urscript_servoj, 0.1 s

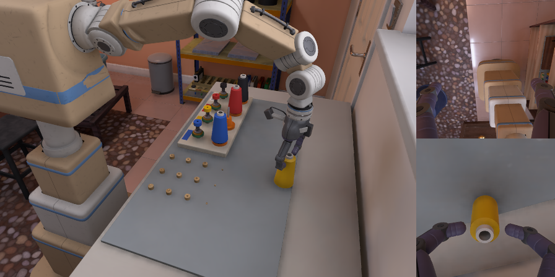R joints 28 113 -79 71 -47 34 84, 60 -751 951, 0 0 -100, 94 -33 0, 51, tips 0 -34 132, 0 33 133. L joints 119 3 -121 74 -70 35 -111, 454 133 1057, 0 0 -100, 0 -100 0, 126, tips 0 75 146, 0 -74 147. Torso joints 549. Base. Camera -581 -748 1480, 75 27 -60, 34 -94 0
servoj([0.4888, 1.9706, -1.3767, 1.2365, -0.8228, 0.5928, 1.4598]) # right
rq_move(152) # right
set_thumb([0.000, -0.034, 0.132]) # right
set_index([0.000, 0.033, 0.133]) # right
servoj([2.0833, 0.0559, -2.1176, 1.2834, -1.2153, 0.6173, -1.9437]) # left
rq_move(0) # left
set_thumb([0.000, 0.075, 0.146]) # left
set_index([0.000, -0.074, 0.147]) # left
set_torso([0.549])
set_base([0.000, 0.000, 0.0000])

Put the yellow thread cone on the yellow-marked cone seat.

servoj([0.5025, 1.9589, -1.3960, 1.2376, -0.8084, 0.5800, 1.4674]) # right
set_index([0.000, 0.034, 0.132]) # right
servoj([2.0833, 0.0568, -2.1176, 1.2843, -1.2152, 0.6168, -1.9437]) # left
set_base([0.000, 0.000, 0.0001])
